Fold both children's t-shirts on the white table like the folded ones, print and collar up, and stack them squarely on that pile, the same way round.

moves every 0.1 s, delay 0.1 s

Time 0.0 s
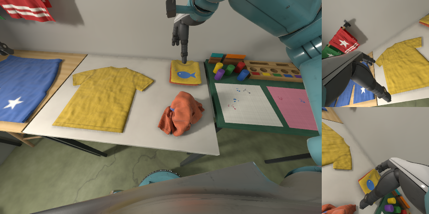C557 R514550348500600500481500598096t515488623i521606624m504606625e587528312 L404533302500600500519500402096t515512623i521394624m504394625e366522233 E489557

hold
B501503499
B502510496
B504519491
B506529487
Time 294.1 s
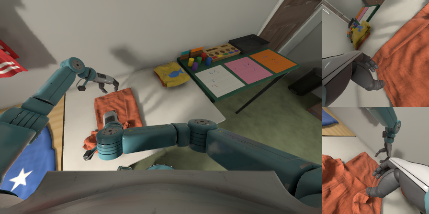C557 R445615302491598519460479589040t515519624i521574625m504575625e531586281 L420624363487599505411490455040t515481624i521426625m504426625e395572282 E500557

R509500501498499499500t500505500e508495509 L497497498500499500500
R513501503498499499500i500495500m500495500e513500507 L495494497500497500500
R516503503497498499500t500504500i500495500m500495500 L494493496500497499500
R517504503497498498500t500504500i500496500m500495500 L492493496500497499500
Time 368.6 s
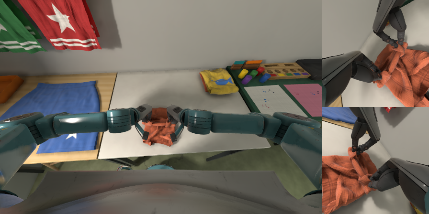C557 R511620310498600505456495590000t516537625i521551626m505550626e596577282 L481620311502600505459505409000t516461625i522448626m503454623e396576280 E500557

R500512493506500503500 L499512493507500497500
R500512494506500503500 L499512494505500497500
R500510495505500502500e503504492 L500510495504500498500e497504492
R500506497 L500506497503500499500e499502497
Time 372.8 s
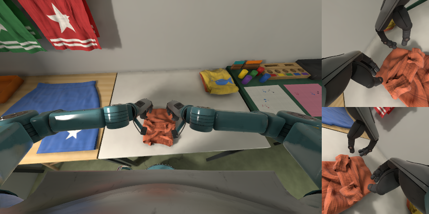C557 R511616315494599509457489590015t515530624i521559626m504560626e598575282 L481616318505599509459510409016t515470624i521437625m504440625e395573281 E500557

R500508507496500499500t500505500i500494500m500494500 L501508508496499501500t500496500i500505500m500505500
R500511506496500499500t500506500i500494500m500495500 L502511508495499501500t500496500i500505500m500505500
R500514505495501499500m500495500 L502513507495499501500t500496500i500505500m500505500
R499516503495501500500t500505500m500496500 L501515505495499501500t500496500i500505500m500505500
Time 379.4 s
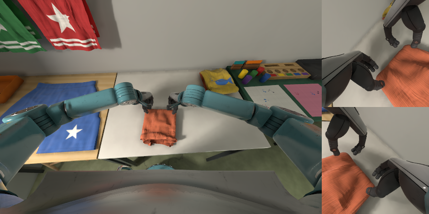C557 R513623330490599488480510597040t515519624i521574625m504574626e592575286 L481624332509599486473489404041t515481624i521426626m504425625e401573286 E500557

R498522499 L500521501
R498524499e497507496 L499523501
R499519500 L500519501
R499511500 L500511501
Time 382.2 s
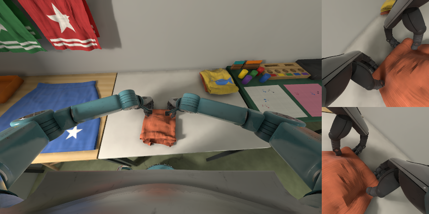C557 R512634330490599487481510598035t515521624i521571626m504572626e590579284 L480634332509599486473489404036t515479625i521429626m504427625e403577284 E500557

R501501498t500505500i500494500m500495500 L499501498t500495500i500506500m500504500
R501501498i500494500m500495500 L499502497t500495500i500506500m500505500
R501502498t500505500i500494500m500495500 L499502497t500494500i500506500m500506500
R501502497t500505500i500494500m500495500 L499502497t500494500i500507500m500505500
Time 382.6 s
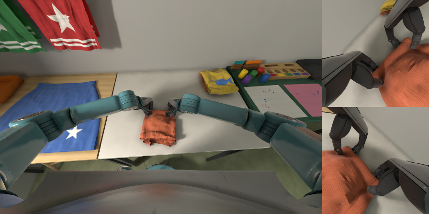C557 R512634329490599487481510598025t515525625i521565626m504566626e590579284 L480634331509599486473489404026t515475625i521435626m504433625e402577283 E500557

R501502497t500505500i500494500m500495500 L499502497t500494500i500507500m500505500
R501502497t500505500i500493500m500494500 L499502497t500493499i500507499m500505499
R501502497t500506500i500492500m500494500 L499503497t500493499i500508499m500505500
R501502497t500506500i500492499m500494500 L498503497t500492499i500508499m500505500
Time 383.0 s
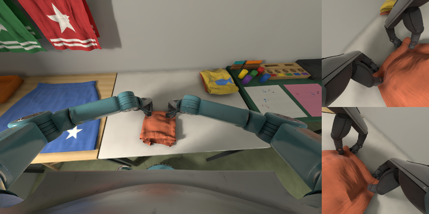C557 R512634328490599488481510598015t515529625i521559626m504560626e591579284 L480634330509599486473489404016t515471625i521441626m504439625e402578283 E500557

R501503497t500507500i500491499m500494500 L498502497t500498499i500508499m500504500
R501503497t500508499i500491498m500494499 L498502497i499502499m500505500
R502502497t500503499i500491498m500493499 Lm500505500
Ri500496499m500493499 L498502498m500505500
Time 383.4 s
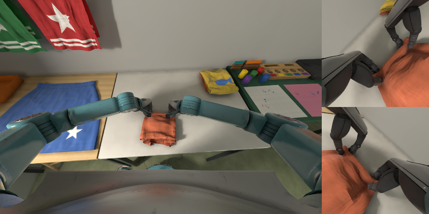C557 R512634327489599488481510598007t515532626i522554627m504555626e591580283 L480634329510599486473489404012t515470625i521444626m504443626e401578282 E500557

Rm500493499 Lm500506499
R501503499t500514497i499491497m500496498 L499502499t500498500m500507499
Rt501527491i498483493m500493495
Rt503538484i497476488m501489493 L499503500m500506499
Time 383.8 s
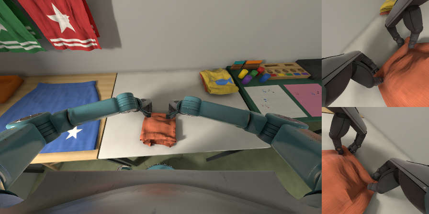C557 R512634326489599488481510598005t516531625i522551626m504551626e592580283 L480634328509599486473489404011t516471625i521443626m504448626e401578282 E500557

Rt504539482i494476487m501487492 Lt500488497i500508497m500504497
Ri492478489m501487493 Lt501475492i499516494m501508495
Ri495476488 Lt503464485i499522490m501511493
Lt503466485i498520490
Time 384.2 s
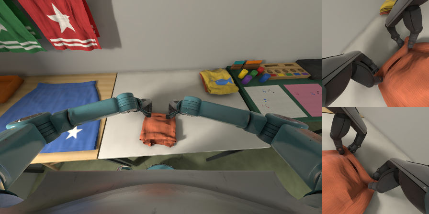C557 R512634326490599488481510598003t516533625i522550626m508551626e591580283 L480634328510599486473489404005t516468624i521448625m504449625e401578282 E500557

L499502500i499520490m501512494
Lt504466485i499521490
Lm503512494
Lt504465485i498522490m504513494
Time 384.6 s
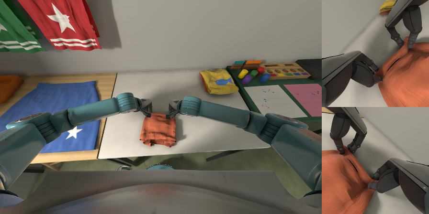C557 R512634326489599488481510598003t516533625i522550626m509551626e591580283 L480634328510599486473489404003t516467624i521448625m502450625e401578282 E500557

Li498522489
Lt503465484m499514493
Lt504464484i498524489m503514493
hold
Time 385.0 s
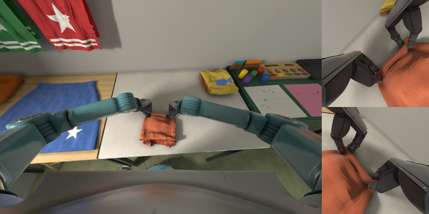C557 R512634326489599488481510598003t516533625i522550626m509551626e591580283 L480634328510599486473489404003t516467625i521448625m503450626e401578282 E500557

hold
Lt504462483i497523488m501514492
R501499499 L499499499i497523488
R501492498501500500500 L499492497501500500500
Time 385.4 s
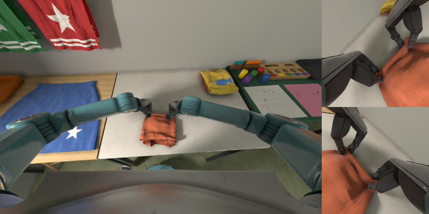C557 R512634326490599488481510598003t516533625i522550626m509551626e591580283 L480633328510599486473489404003t516468625i521450626m504451627e401578282 E500557

R501485498502500500500 L499485497502500500500
R501480498503500500500 L499481497503500500500
R501478498503500500500 L499478497503499499500
R501476499503500500500 L499476497503499499500
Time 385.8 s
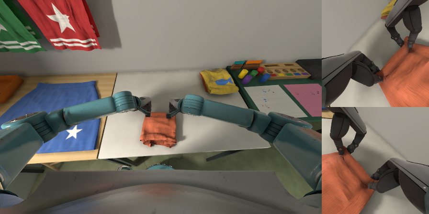C557 R512627325489599491481507598003t516533625i522550626m509552626e593578283 L479627327510599490473493404003t516468625i522450626m505451627e399577282 E500557

R501474499503500500500 L500474498503499500500
R500473499504500501500 L500473499504499500500
R500471500505500501500e504489506 L500471500505498499500
R500469501505500501500 L499469500505497498500
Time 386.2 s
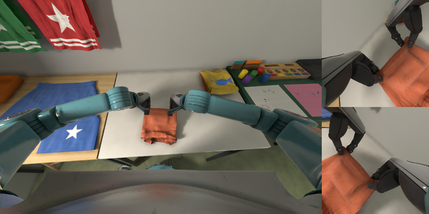C557 R513616325488599496481501598003t516533625i522550626m509552626e594576284 L479615326511599495475498403003t516468625i522450626m505451627e398574283 E500557

R500468501505500501500 L499468500505497498500e497489506
R500468502506500501500 L499467500506498499500e498488508
R501467503506500501500 L500467500506497499500e500490507
R501467503506500501500 L500468501506497499500e501491507
